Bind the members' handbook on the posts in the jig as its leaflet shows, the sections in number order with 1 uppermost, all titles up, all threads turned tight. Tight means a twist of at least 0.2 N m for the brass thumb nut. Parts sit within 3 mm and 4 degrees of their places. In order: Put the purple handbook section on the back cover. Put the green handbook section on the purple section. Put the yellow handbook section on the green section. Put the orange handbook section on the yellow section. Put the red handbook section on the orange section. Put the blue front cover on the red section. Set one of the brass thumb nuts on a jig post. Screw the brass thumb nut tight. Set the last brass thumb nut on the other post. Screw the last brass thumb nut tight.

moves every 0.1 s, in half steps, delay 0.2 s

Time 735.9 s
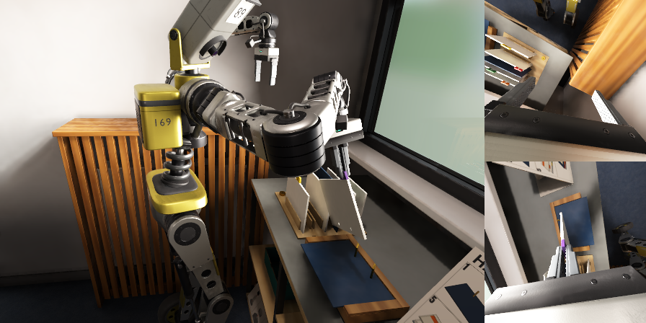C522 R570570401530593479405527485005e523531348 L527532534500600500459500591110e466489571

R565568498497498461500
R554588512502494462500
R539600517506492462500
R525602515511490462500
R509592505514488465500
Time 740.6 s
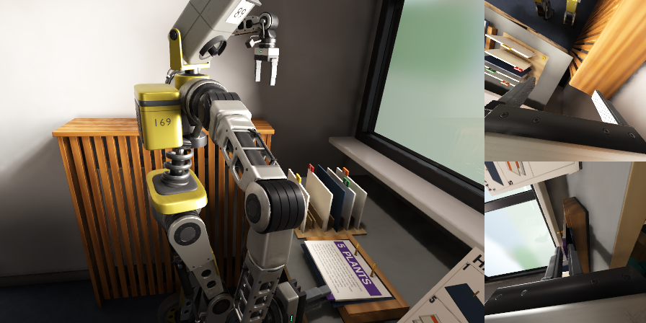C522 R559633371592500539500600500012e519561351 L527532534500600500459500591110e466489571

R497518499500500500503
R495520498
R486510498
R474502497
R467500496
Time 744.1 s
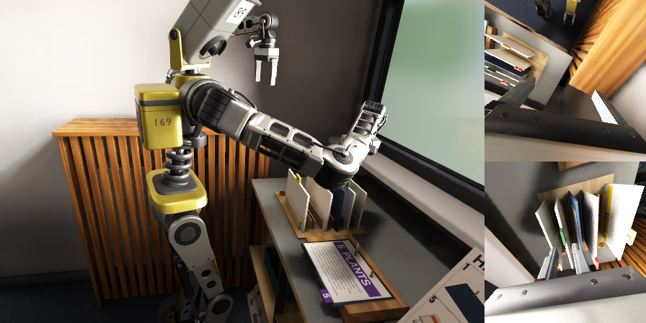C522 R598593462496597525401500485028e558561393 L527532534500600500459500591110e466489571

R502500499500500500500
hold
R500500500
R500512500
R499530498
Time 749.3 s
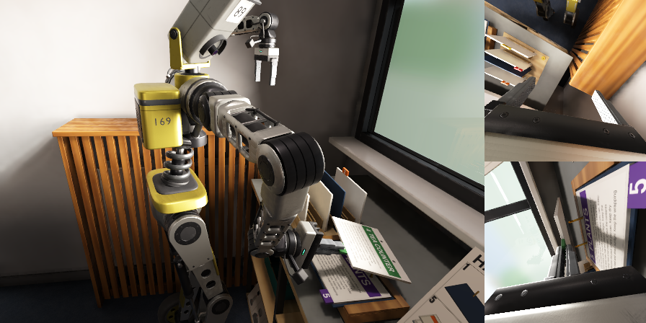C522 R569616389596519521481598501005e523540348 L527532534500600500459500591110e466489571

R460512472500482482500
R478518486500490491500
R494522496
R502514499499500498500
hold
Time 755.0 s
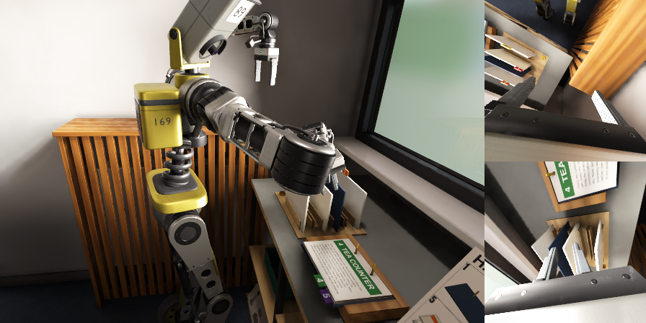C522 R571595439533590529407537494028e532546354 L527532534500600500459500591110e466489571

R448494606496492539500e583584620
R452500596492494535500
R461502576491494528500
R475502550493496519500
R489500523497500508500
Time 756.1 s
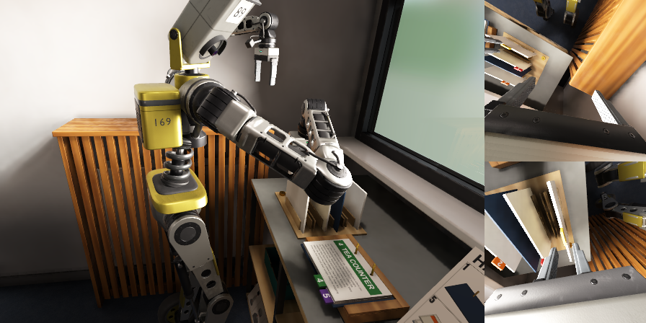C522 R557594467497597525401500486028e553567386 L527532534500600500459500591110e466489571

R500542500
R500530500
R502518499
R502508499
hold
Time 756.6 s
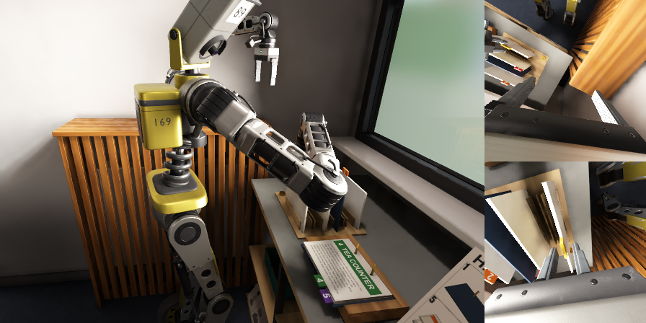C522 R556604467497597525401500486028e550570384 L527532534500600500459500591110e466489571

hold
R500500500500500500472
hold
hold
hold
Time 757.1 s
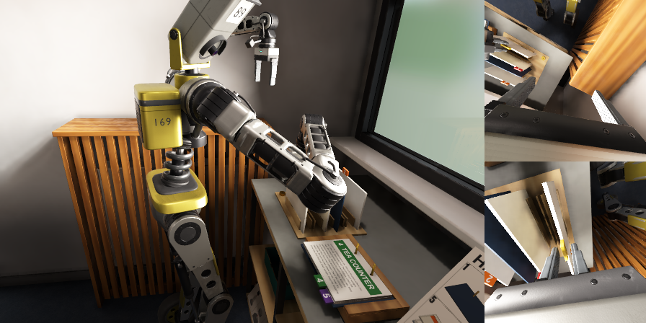C522 R557605467497597525401500486006e550570384 L527532534500600500459500591110e466489571

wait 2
R500478500
R500454500
R498430501
R498418496
R501418475509498500500
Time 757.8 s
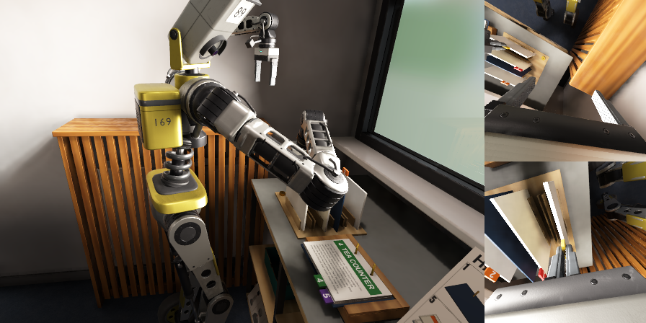C522 R557600467497597524401500486005e551569385 L527532534500600500459500591110e466489571

R503428450517498499500
R505450420516498492500
R508470399509498487500
R511488391500500482500
R514498389491502480500
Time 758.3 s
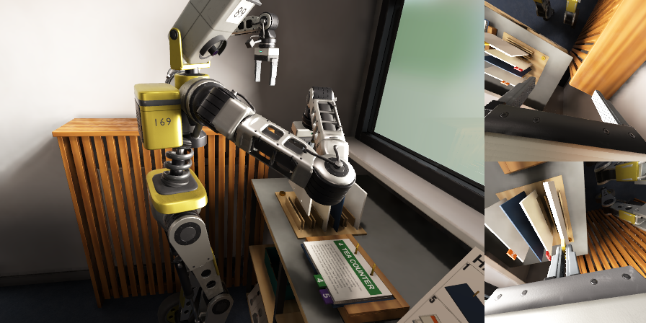C522 R557581457499594533401504485005e548559373 L527532534500600500459500591110e466489571

R517500386477504480500
R524498382469506481500
R537498392468506480500
R551498405467508478500
R562502431472510473500
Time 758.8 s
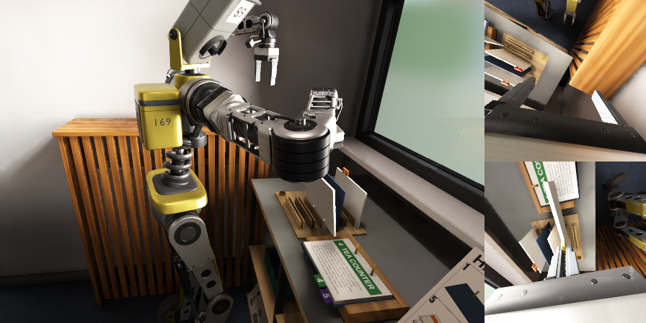C522 R562580424518597518403521485005e522527348 L527532534500600500459500591110e466489571

R570510456480510467500
R574526478487508464500
R573544495491506462500
R566564504497504461500
R554576508501502460500
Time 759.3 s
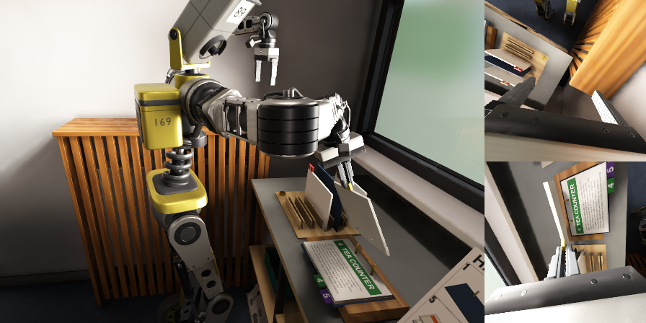C522 R580584410545589498411544486005e523529348 L527532534500600500459500591110e466489571

R536574505504500461500
R520566506506496462500
R507554501509494463500
R495542498511492462500
R480528496512490464500
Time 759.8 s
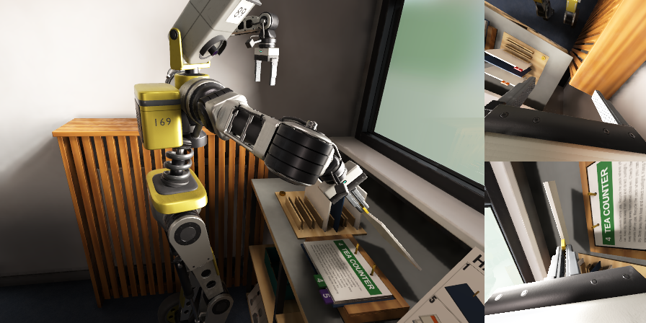C522 R591600411571570499430571487005e526537349 L527532534500600500459500591110e466489571

R468518493511488466500
R456512486511488466500
R446510479510486464500
R433514465511484466500
R421520453512482465500
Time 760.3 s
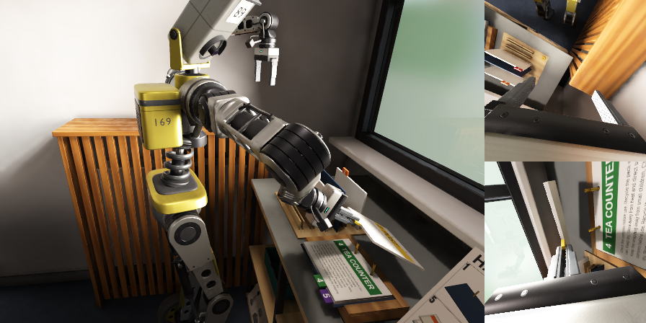C522 R585608409590543512458590490005e525537349 L527532534500600500459500591110e466489571

R415524445512480465500
R416526444511478468500
R429528452510480473500
R445530462509484478500
R467530478507492486500
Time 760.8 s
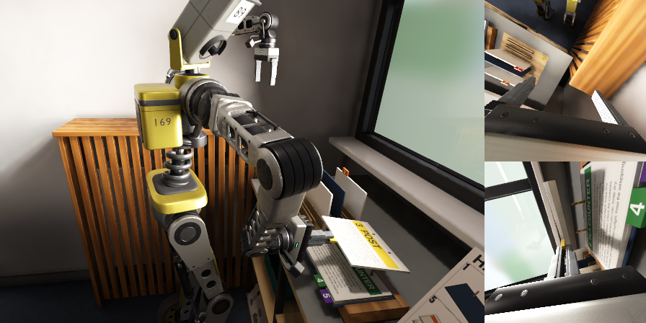C522 R564614396594512531489599496005e522543348 L527532534500600500459500591110e466489571

R488528493502498495500
R500516500
hold
hold
hold
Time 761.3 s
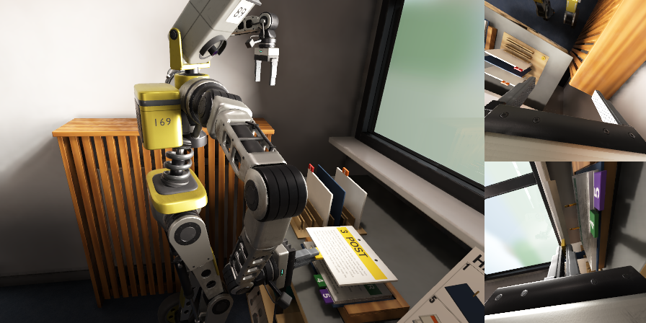C522 R556621391592501539499600500005e518553348 L527532534500600500459500591110e466489571

R499504503
R499508503
R499508503501500497500
R500508500
R500512500
R500516500
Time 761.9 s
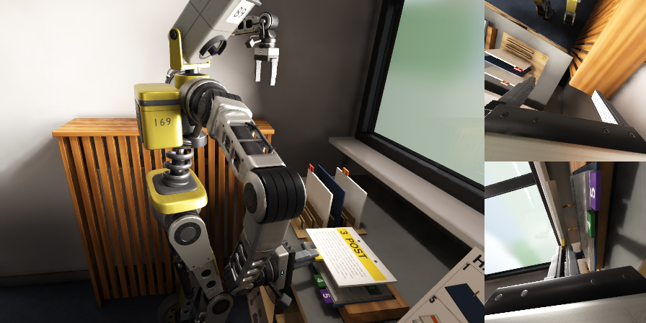C522 R556622391592500539500600500005e518554348 L527532534500600500459500591110e466489571

R500522500
R500526500
R500528500
R500528500
R500522500
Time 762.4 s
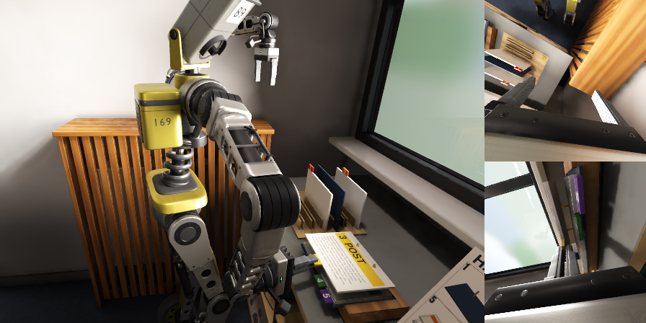C522 R556628391592500539500600500005e516561349 L527532534500600500459500591110e466489571

R500514500
hold
hold
hold
R500500500498500501510
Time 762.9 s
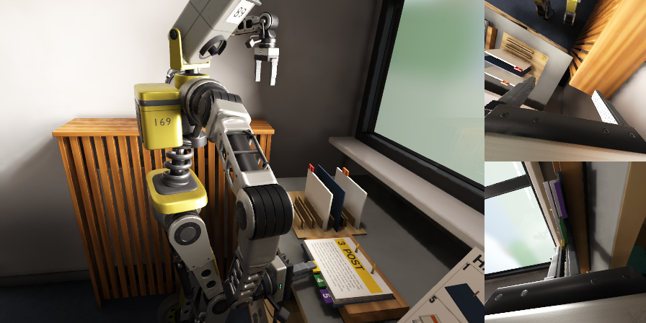C522 R556632391592500539500600500005e515564350 L527532534500600500459500591110e466489571

R500500500498500501509
hold
hold
R493500499
R486500498
R474500497
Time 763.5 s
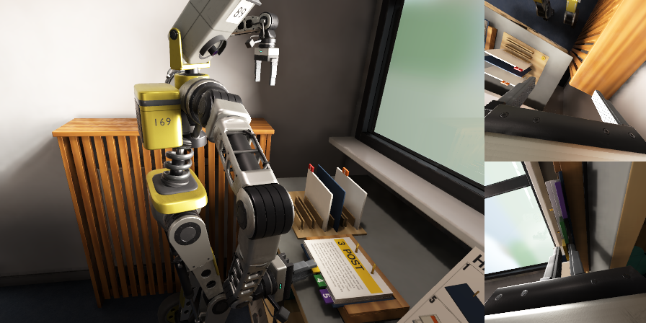C522 R556632391592500539500600500014e515563350 L527532534500600500459500591110e466489571

R467500496
R470490501500502504514
R482470509498504514500
R503456521495508522500
R527448534492512530500
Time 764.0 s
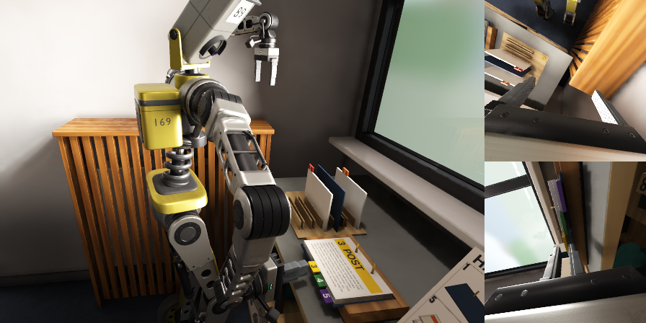C522 R550632391592501538499600500028e514563350 L527532534500600500459500591110e466489571

R551448547492512535500
R569456554490510536500
R578464558491508537500
R581470559494506538500
R574472558496504537500
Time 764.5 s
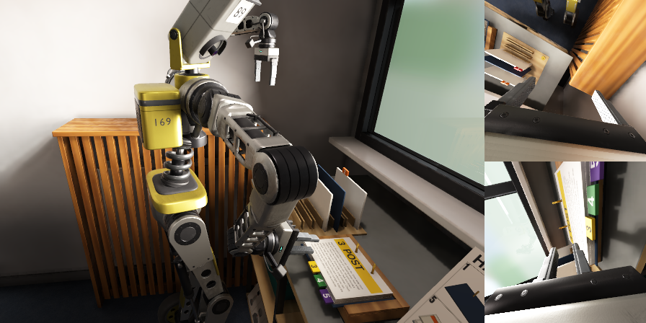C522 R559619400591530528471595494028e522543348 L527532534500600500459500591110e466489571

R564476556498500534500
R549476557502498532500
R539474559503496530500
R526470565504496527500
R515464568506498526500
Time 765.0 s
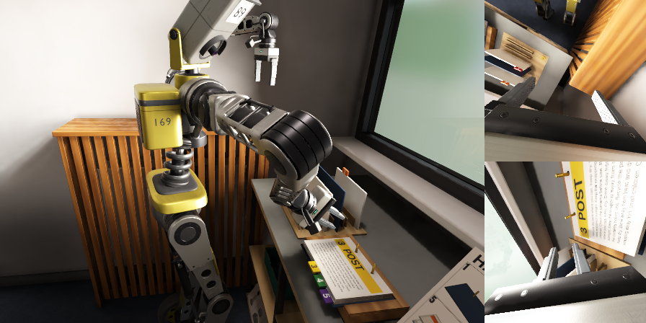C522 R577612416577558525442581491028e525533349 L527532534500600500459500591110e466489571

R505456573507498528500
R502448579507496528500
R508448582506494531500e541588540
R519450588504494538500e567592568
R535460592504492540500e584588598
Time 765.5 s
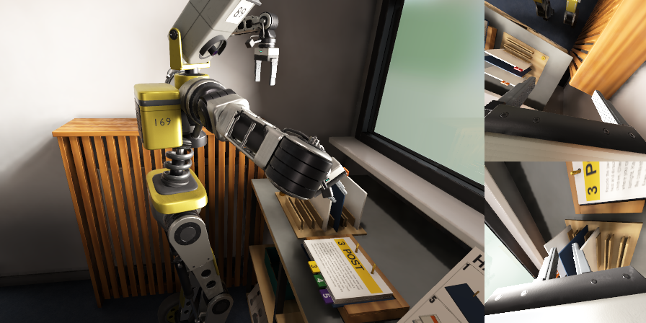C522 R581600435560574530424565493028e528545351 L527532534500600500459500591110e466489571

R546476593501492539500
R552488592498494538500
R554496592494496538500
R554504592491498537500
R554510592490498536500
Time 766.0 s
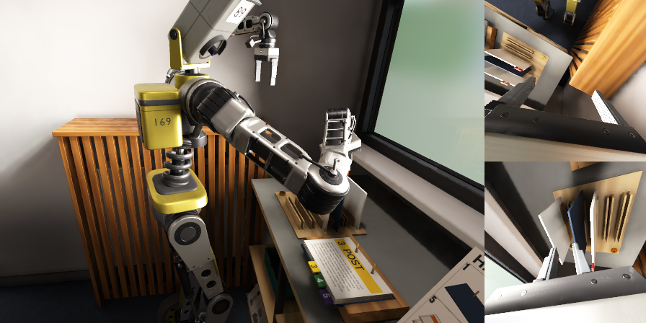C522 R591592459529590534407534488028e549565377 L527532534500600500459500591110e466489571

R546510584490500531500
R535510570491502524500
R523508544493504514500
R512506516
hold
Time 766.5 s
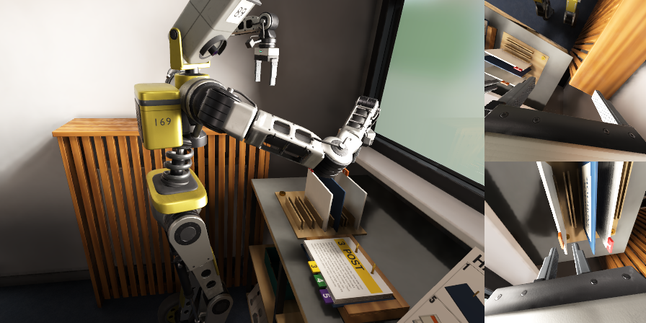C522 R603593482498597526401502485028e562561413 L527532534500600500459500591110e466489571

hold
R502502499500500500500
hold
hold
R499520498
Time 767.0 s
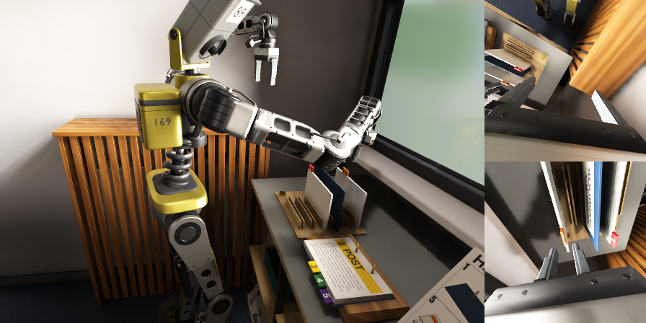C522 R605594484496597524401500486028e562559417 L527532534500600500459500591110e466489571

R499540498
R499548498
R500540500
R500530500
R500518500
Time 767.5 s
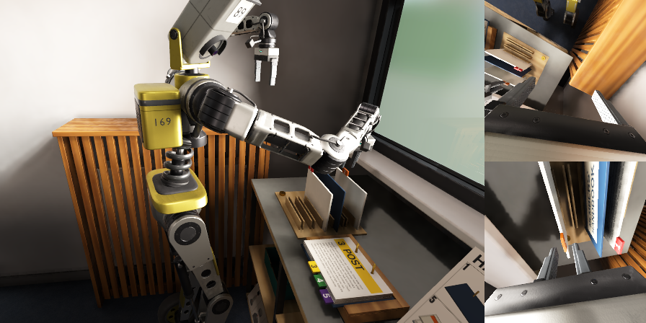C522 R605600484496597524401500486028e561562417 L527532534500600500459500591110e466489571

R500508500
hold
hold
R500500500500500500472
hold
